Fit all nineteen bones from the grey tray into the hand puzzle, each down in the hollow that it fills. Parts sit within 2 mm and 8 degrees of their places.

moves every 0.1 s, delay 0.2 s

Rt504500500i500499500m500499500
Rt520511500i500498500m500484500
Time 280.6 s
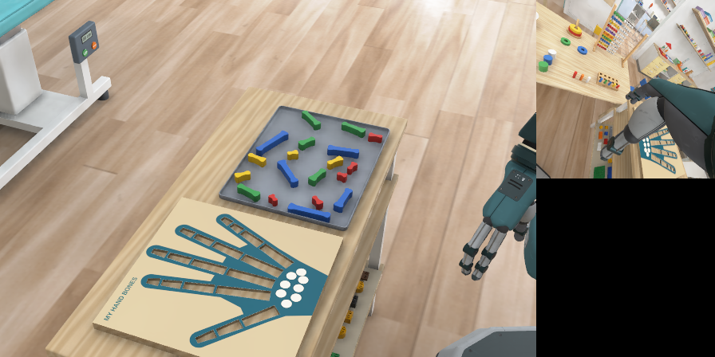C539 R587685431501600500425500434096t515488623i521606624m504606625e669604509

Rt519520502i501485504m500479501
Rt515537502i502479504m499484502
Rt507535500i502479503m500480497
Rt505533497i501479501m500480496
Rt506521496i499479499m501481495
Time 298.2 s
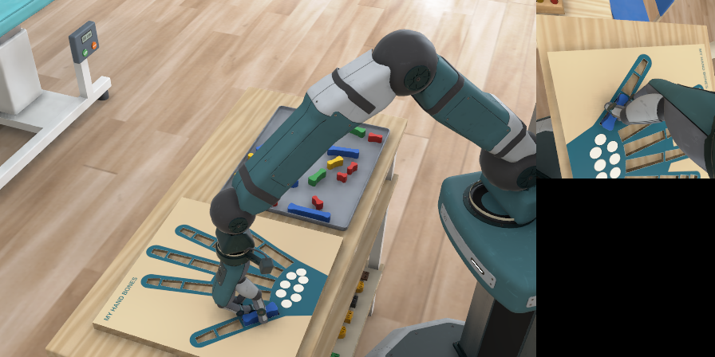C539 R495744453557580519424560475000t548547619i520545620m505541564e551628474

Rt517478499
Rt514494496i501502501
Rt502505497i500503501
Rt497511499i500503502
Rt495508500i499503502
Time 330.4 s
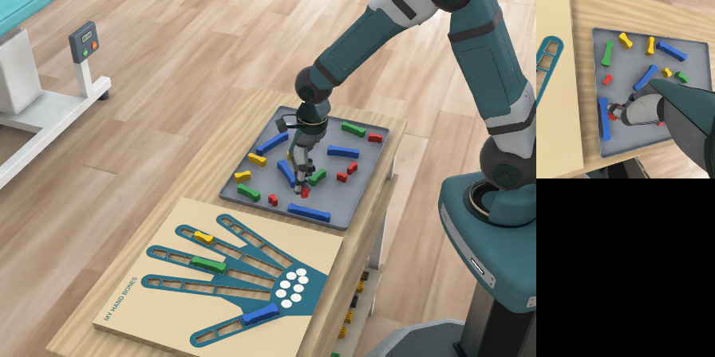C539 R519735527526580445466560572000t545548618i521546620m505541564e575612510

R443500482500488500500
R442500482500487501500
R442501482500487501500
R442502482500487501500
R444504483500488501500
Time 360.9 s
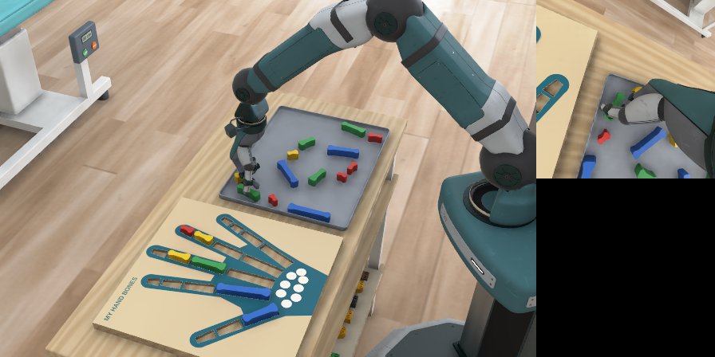C539 R493744539542580457445560557000t555540618i521545619m505541564e553630518

R500504500
hold
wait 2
Rt497503500
hold
hold
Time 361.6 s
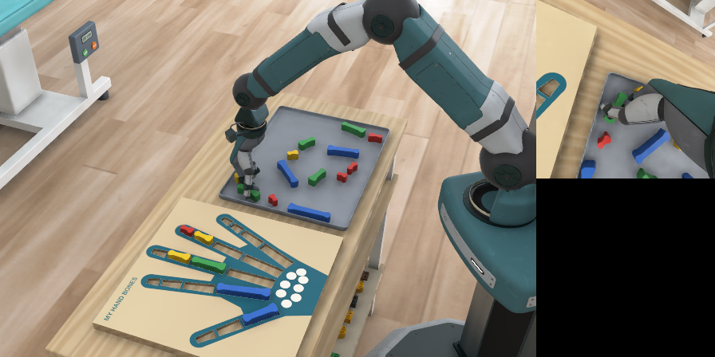C539 R493746539542580457445560557000t554540618i521545619m505541564e552631519

Rt497503500
Rt497503500
hold
Rt497502500
Rt497502500
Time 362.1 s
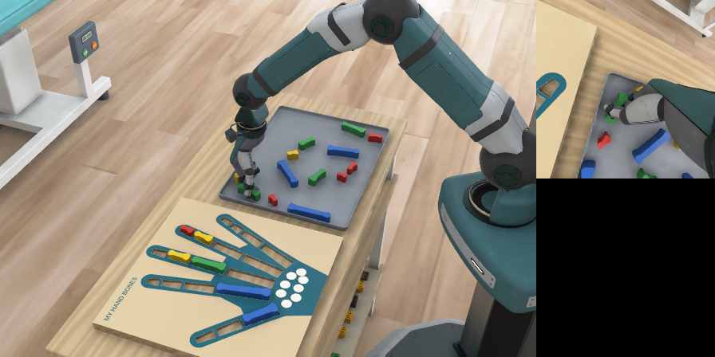C539 R493746539542580457445560557000t550545618i521545619m505541564e552631519

Rt497503500
hold
hold
Rt498502500
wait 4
R500499500
R500495500
R500489500
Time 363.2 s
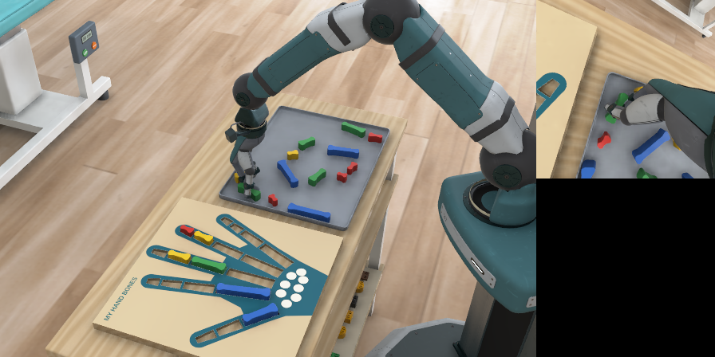C539 R493746539542580457445560557000t548546618i521545620m505541564e552631519

R500482500
R500479500
R500486500
R500495500
hold
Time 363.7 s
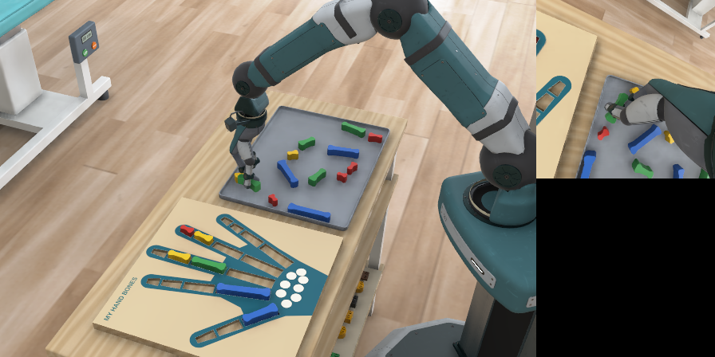C539 R493739539542580457444560557000t548546618i521546620m505541564e554628518

hold
R498494495500499500500
R496490489500497500500
R493492479500495500500
R489497469500494500500
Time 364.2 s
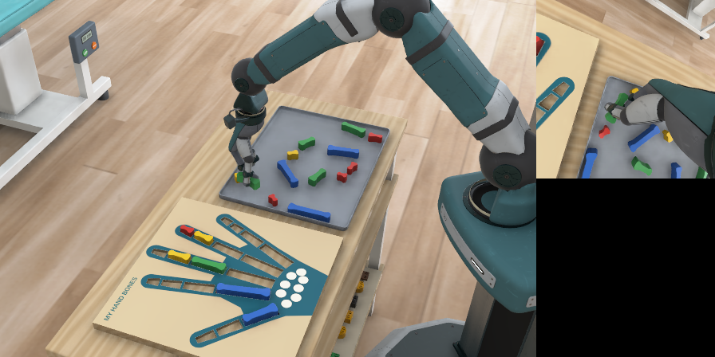C539 R492737538542580457444560557000t548546618i521546620m505541564e555627517

R484500458500491500500
R481500449500489500500
R480500445500488500500
R480500444500488500500
R480500444500489500500
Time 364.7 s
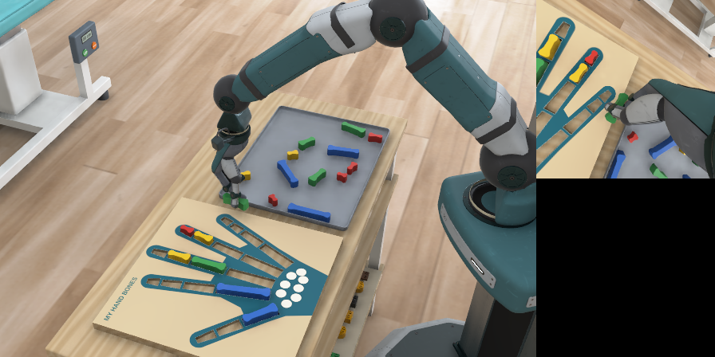C539 R485735517549580465435560547000t548546618i521546620m505541564e552626508

R480500444500489500500
R480502444500488500500
R480504446500488500500
R482505454500490500500
R487504464500493500500
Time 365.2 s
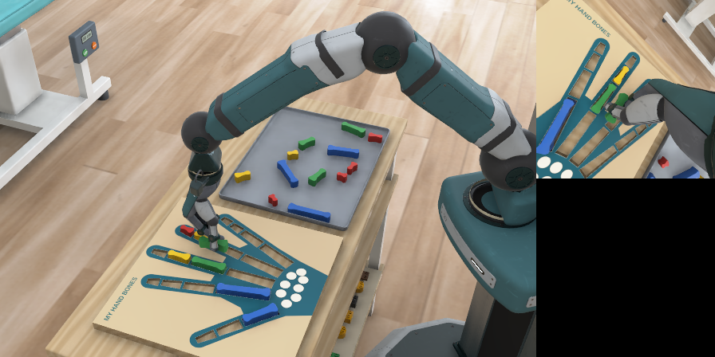C539 R475736486556580477427561531000t548546618i521546620m505541564e546631494

R492503476500496501500
R495503485500497501500
R497502491
R498502495500499500500
R499503497
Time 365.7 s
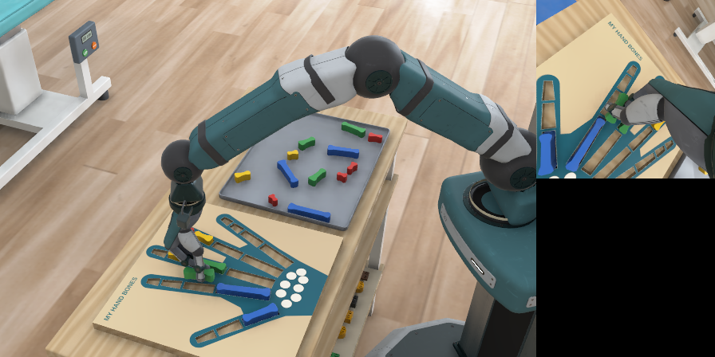C539 R470738471558580483424560523000t548546618i521546620m505541564e541637485

R499503498
R499503499
hold
hold
hold
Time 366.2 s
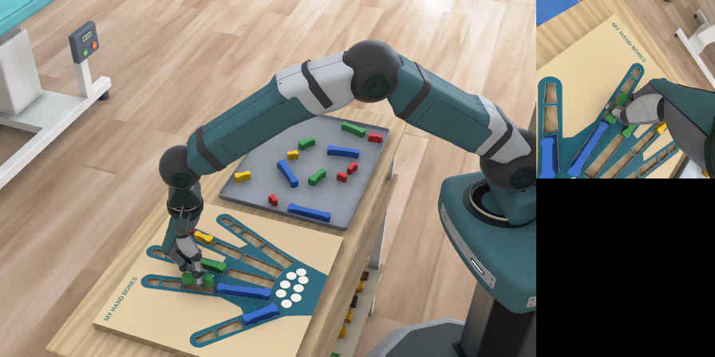C539 R470739470558580483423560522000t548546618i521546620m505541564e540638484

hold
R501501503
R501501504
R500502502
R500503499
R500504498
R500503499
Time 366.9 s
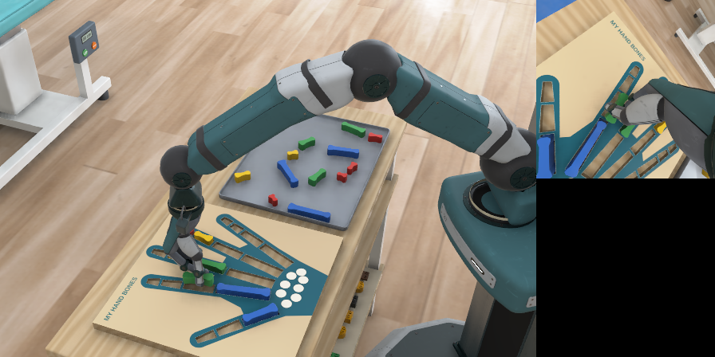C539 R470740471558580483423560522000t548546618i521546620m505541564e540638485

R500503499
R500504499
R500505500
R500505500
R500505500
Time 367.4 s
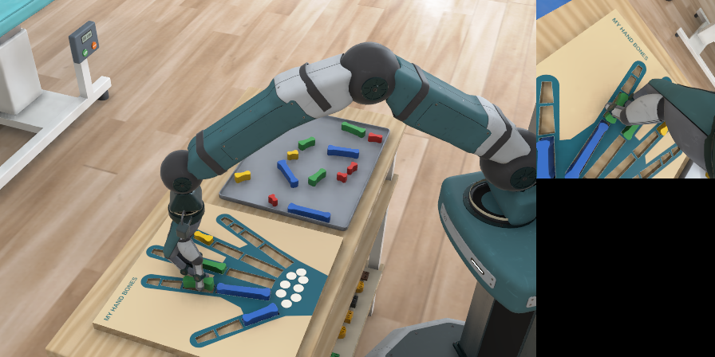C539 R470742470558580483423560522000t548546618i521546620m505541564e540639484

R500505500
hold
hold
hold
Rt514487500i499500500
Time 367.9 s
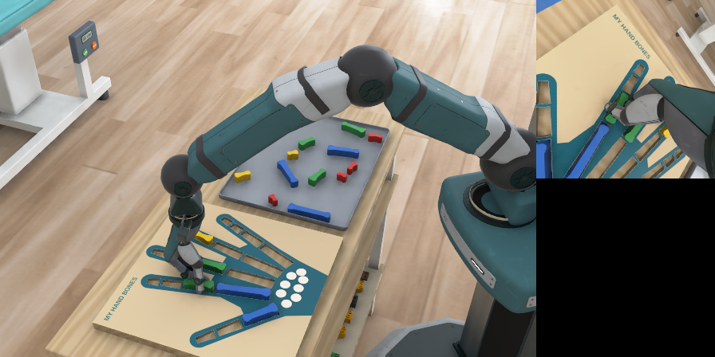C539 R470744470558580483423560522000t548546618i521545620m505541564e539640484

Rt516480500i499499500
Rt516480499
Rt505499498
Rt496509499
Rt492512500i501501500
Rt493508501
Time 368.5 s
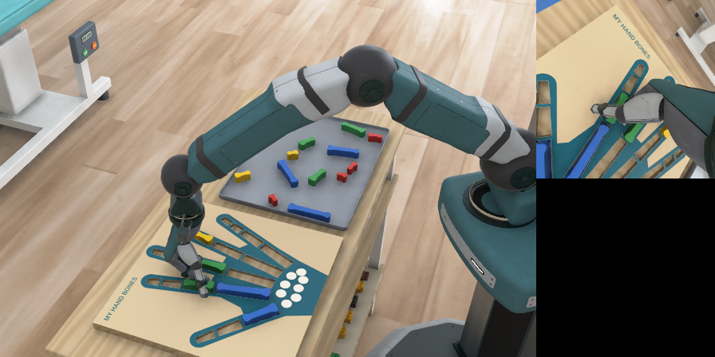C539 R470744470558580483423560522000t564528618i520545620m505541564e539640484

Rt496504500
hold
Rt499501500
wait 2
R501494500
R501488502
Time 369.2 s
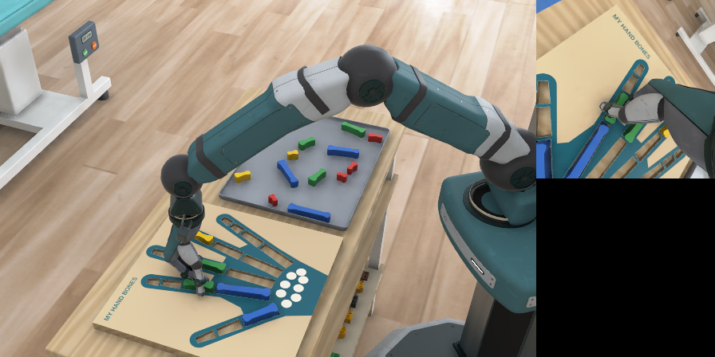C539 R470744470558580483423560522000t555541618i521545620m505541564e539640484

R503483506
R505483511500499500500
R508489520500498500500
R512496530500497500500
R517500542500495500500
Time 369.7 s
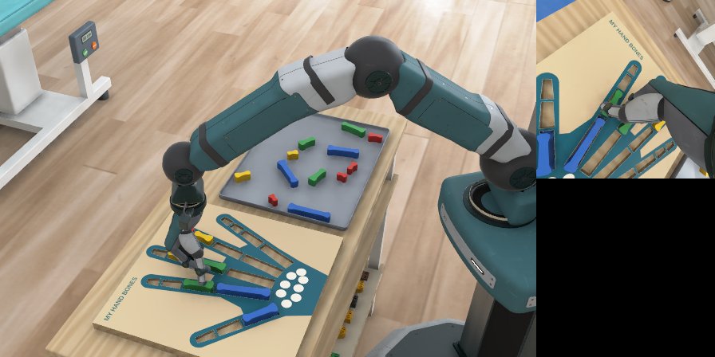C539 R471738473558580483423560522000t555541618i521546620m505541564e542636486

R522500552500495500500
R524500555500495499500
R523499556500494499500
R523499555500494500500
R523500554500494500500
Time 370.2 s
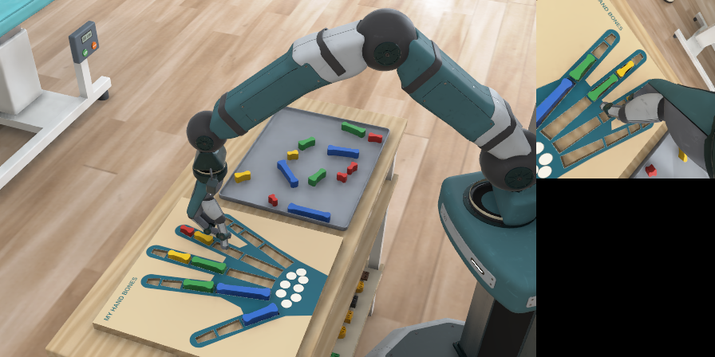C539 R480737497559580488422560516000t555541618i521546620m505541564e547630497

R523500555500494500500
R523500555500494500500
R523500554500494500500
R523500555500494500500
R523500556500494500500
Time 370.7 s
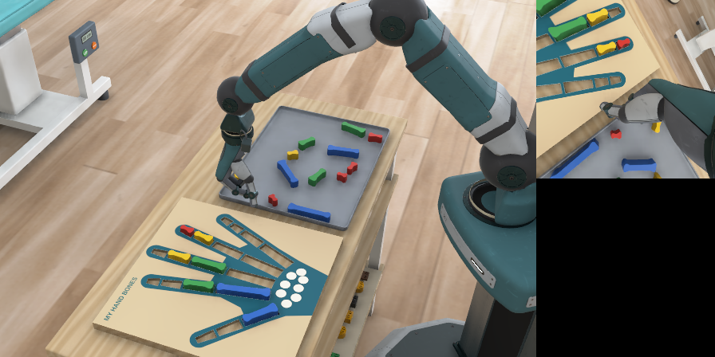C539 R492737527560580495420560507000t555541618i521546620m505541564e553626510

R523500555500494500500
R523503554500494500500
R523506553500495500500
R520507546500495500500
R515507535500496500500
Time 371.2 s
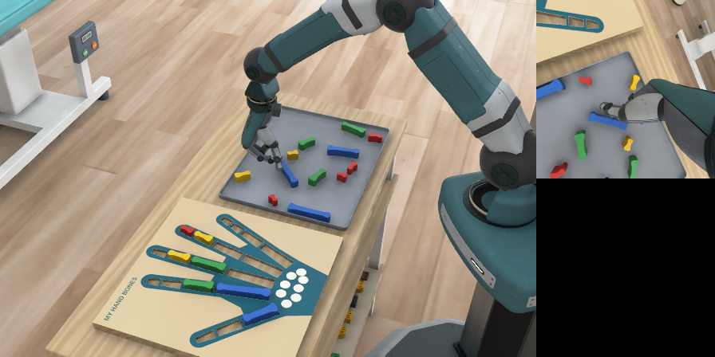C539 R504738558560580501420560498000t555541618i521546620m505541564e558627524

R510506523500497500500
R505504514
R503503506
R501501502
hold
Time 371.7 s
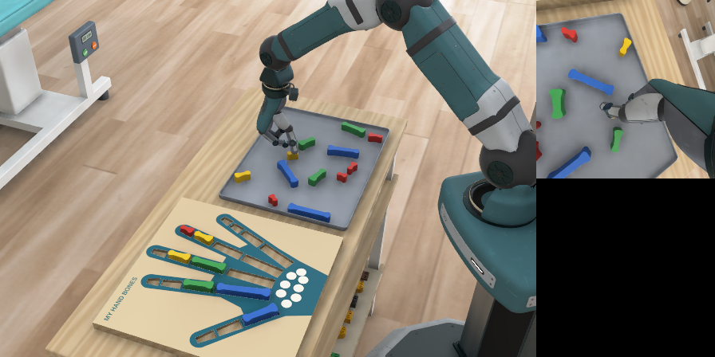C539 R511741576560580505420560493000t555541618i521546620m505541564e559632533

hold
hold
R500504500t500499500
R500509500
R500511500
R500510500t500499500
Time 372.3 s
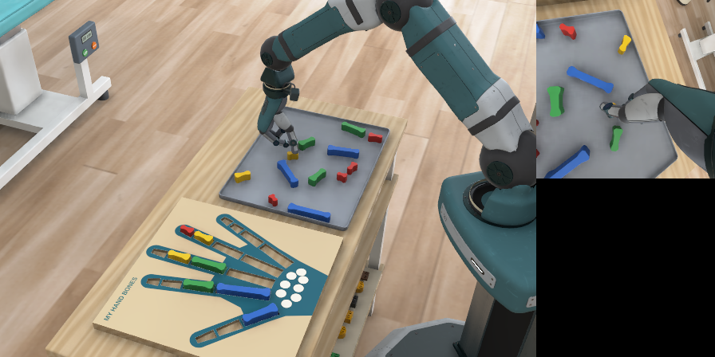C539 R512742576560580505420560493000t555541618i521546620m505541564e559632533

R500507500t500499500
Rt500499500
R500501500t500499500
hold
hold
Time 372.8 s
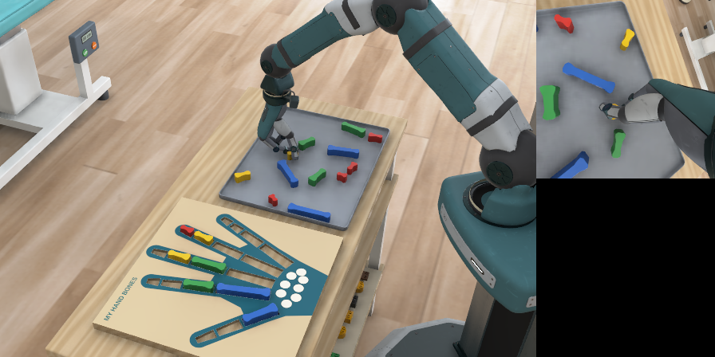C539 R512746576560580505420560493000t555539618i521546620m505541564e558634534

hold
Rt497503501
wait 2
Rt497502501
Rt497500501
hold
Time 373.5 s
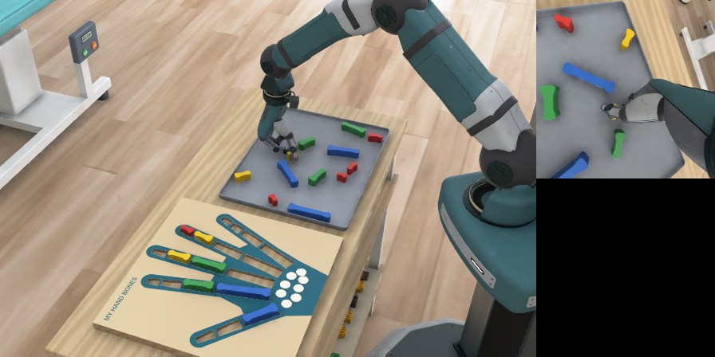C539 R512746576560580505420560493000t552542619i521546620m505541564e558634534

Rt497500501
Rt497502500
hold
Rt497502500
Rt497502500i500499500
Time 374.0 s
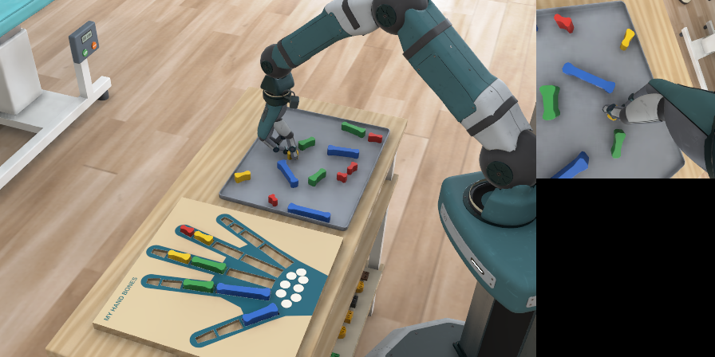C539 R512746576560580505420560493000t548543620i521546620m505541564e558634534

Rt497503500
hold
Rt497502500
R500499500t498501500
R500494500
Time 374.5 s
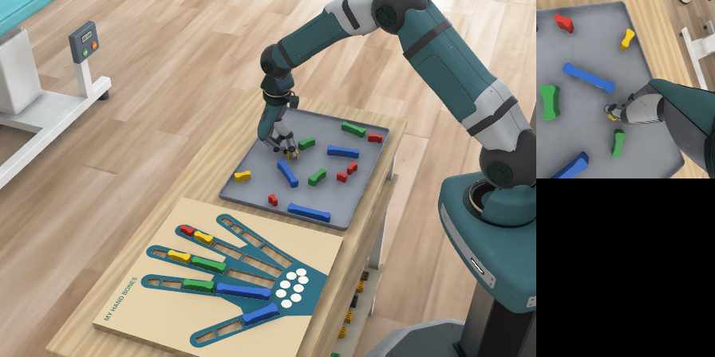C539 R512746576560580505420560493000t547544620i521545620m505541564e558634534

R500488500
R500482500
R500481500
R500487500
hold
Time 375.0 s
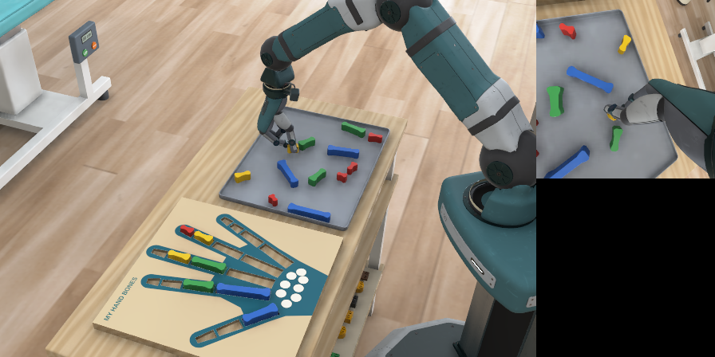C539 R512740576560580505420560493000t546544620i521545620m505541564e559632533

hold
hold
R498494496500502500500
R495490490500504500500
R492492481500508500500
R488498473500512500500
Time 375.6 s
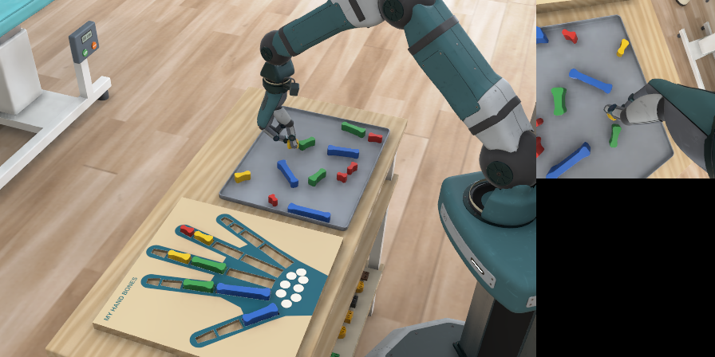C539 R511737576560580504420560494000t546544620i521545620m505541564e561630532

R484500463500517500500
R480500454500520500500
R479500450500522500500
R478500450500522500500
R479500450500522500500
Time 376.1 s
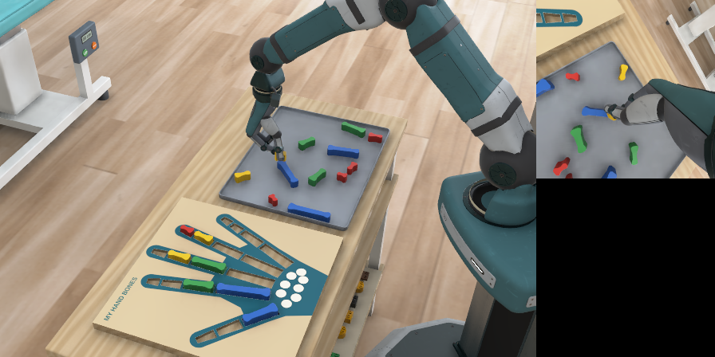C539 R504735558559580489421560515000t546544620i521545620m505541564e559627524

R480501449500522500500
R479502449500522500500
R479504450500522500500
R482505457500519500500
R486504467500515500500
